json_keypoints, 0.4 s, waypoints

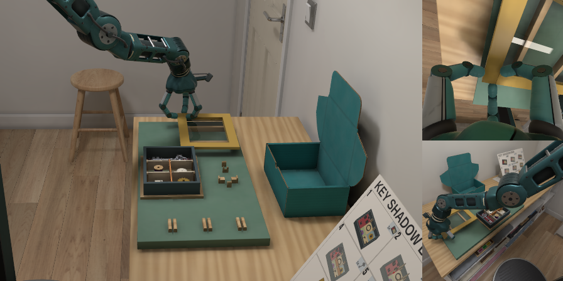R 390 418 50, 7 -4 -100, 2 -100 4, 31, tips 0 -24 136, 21 12 138, -21 12 136. Base. Camera 717 -1176 803, -13 88 -45, 98 17 5
{"arm": {"points": [381.6, 422.6, 169.8, 389.6, 443.3, 49.1, 390.7, 391.9, 51.3], "thumb": [0.0, -24.2, 136.2], "index": [20.7, 11.9, 137.7], "middle": [-20.8, 12.0, 136.3]}, "base": [0.0, 0.0, 0.000]}

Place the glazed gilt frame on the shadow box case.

{"arm": {"points": [380.6, 423.6, 186.3, 389.9, 436.3, 65.9, 390.7, 399.4, 67.8], "thumb": [0.0, -10.8, 128.2], "index": [0.8, 1.0, 121.2], "middle": [-1.3, 0.3, 122.3]}, "base": [0.2, 0.0, 0.000]}
